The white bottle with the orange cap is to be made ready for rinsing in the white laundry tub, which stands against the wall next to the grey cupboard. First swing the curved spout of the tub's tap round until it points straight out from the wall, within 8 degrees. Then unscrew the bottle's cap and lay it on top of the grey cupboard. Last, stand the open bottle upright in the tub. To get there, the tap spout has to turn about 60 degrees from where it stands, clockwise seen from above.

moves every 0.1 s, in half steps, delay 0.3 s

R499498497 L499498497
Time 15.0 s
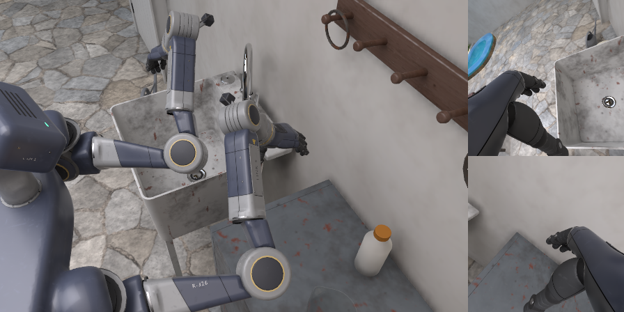C548 R523689418501600504585497552096t515488623i521606624m504606625r487607622l472604602e510675332 L452678486504600502571499430096t515512623i521394624m504394625r487393622l472396602e468672403

hold
Li501500500r500511501l500502501
L496500499i502500500m501500500r500542494l502524507
Li502500500m502500500r502563467l506554496
R496500499 Lr503549448l507560468
Lr502521458l505536455
Ll501510466
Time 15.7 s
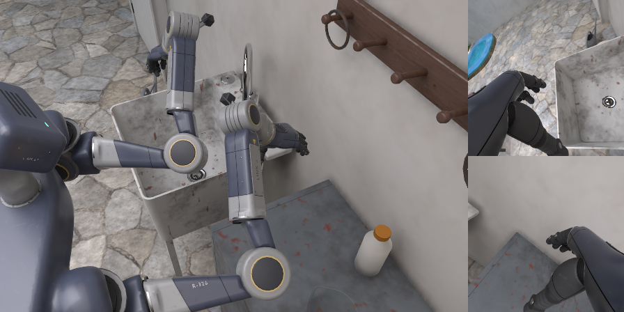C548 R523689417501600504585497552096t515488623i521606624m504606625r487607622l472604602e510675332 L452678486504600502571499430096t515512623i523395624m505394625r487425619l473413608e468672403

Ll500499485
Lt500499500i500502501m500501500r500499495
R501502496503502499500 L501500503501500498500t500491501i500512501m500509500r500499496l500499497
R505506491505506497500 L508502509502498494500t500488501i500514501m500512500
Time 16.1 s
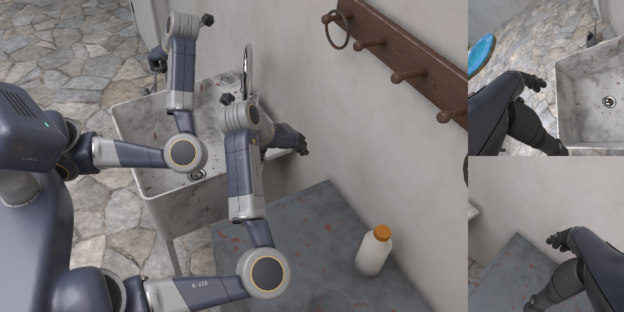C548 R523690418501600504585497552096t515488623i521606624m504606625r487607622l472604602e510675332 L451678486504600502571499430096t515512623i523394624m506394625r490461570l479462564e468672403

R514518481511514497500 L517506520502496488500t500486501i501511500m500512500
R523530474516524495500 L527510534502494482500t500488500i501510500m500512500l501500500
R532542466523532493500 L540516548501492475500t500489500i500504500m500512500
R540552458530540492500 L551520560503490470500t500493500i500504500m500505500e496480539
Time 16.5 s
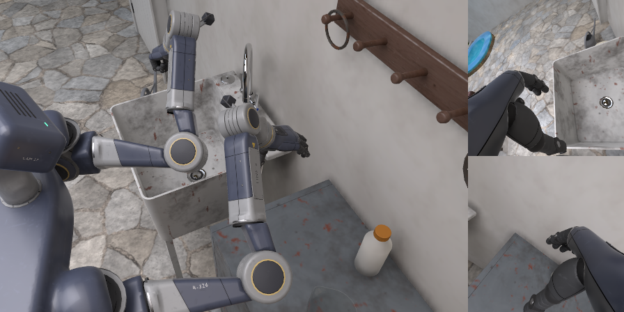C548 R524691417502600507587494549096t515488623i521606624m504606625r487607622l472604602e510676331 L453678488507600503572497431081t515502624i523408626m506404625r490460566l478461560e468671404

R544558453532544491500 L557522566504488466500i500504500m501504500
R545562451533546489500e489568446 L558522568505486464500t500491500i500505500m500504500r500500499l500500499
R546564452535546490500e481568452 L560524571503486463500t500499500i500502500m500502500r501500500l500501500
R546564453535548490500e476570461 L560526571503488463500t500492499i499504499m500505499r500500499l500500499
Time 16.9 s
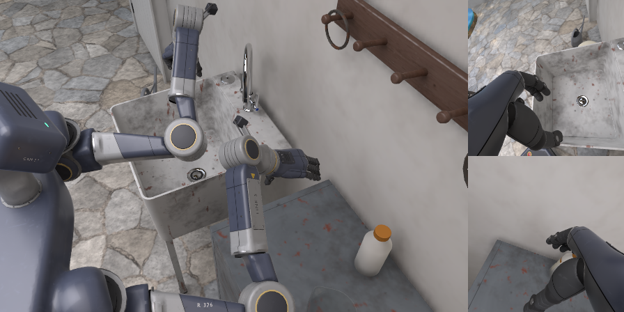C548 R533701409512596525596483522096t515488623i521606624m504606625r487607622l472604602e511687321 L464682500526596505575483436060t515490624i524415626m506415625r490460566l479461560e468668411

R544564453535548490500e472568470 L560526571505488464500t500504500i500500499m500499500r500500501l500500501
R546564453535548490500e467566477 L560526571505486464500t500504500i500499500
R546564453535548490500e465562485 L560526565504488466500
R546564453535548490500e464556493 L556526557503490470500
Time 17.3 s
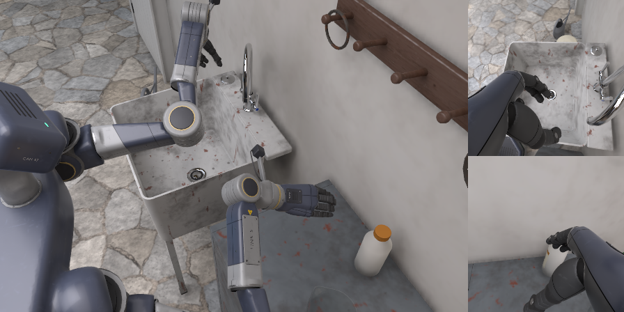C548 R546717398534584543593474475096t515488623i521606624m504606625r487607622l472604602e505707308 L481688518553584512573462443049t515484624i523420625m506420625r490460566l479461559e465666424

R545564455535548490500e466548502 L550528547503492476500r500500499
R547564456535548488500e469542511 L546530535503494482500
R545562457533546489500e473534519 L539530523503496490500
R544560459532544491500e480524525 L532528512501498496500
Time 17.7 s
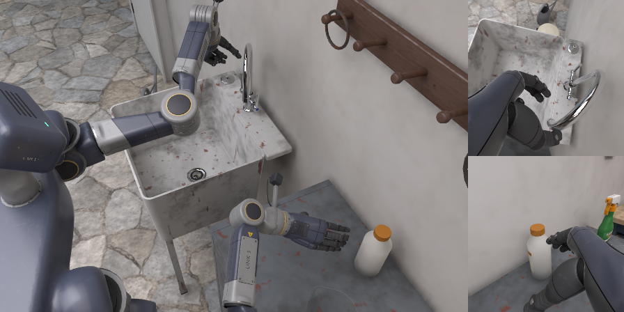C548 R557731388557568546575480437096t515488623i521606624m504606625r487607622l472604602e497720306 L495694532569570518567447448056t515489624i524418625m506418625r490460567l479461560e462667434

R536552465528540492500 L527524506
R528540471523532493500 L520518504
R519526479516522495500 L512512502
R510516486509512497500 L506506500
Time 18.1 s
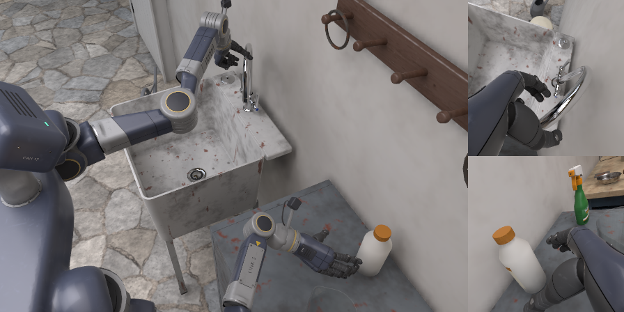C548 R567743380574554539551492415096t515488623i521606624m504606625r487607622l472604602e493725309 L502700536572567520566444449056t515489624i524418625m506418625r490460566l479461560e461669437

R504506493504506499500 L503502499
hold
hold
hold
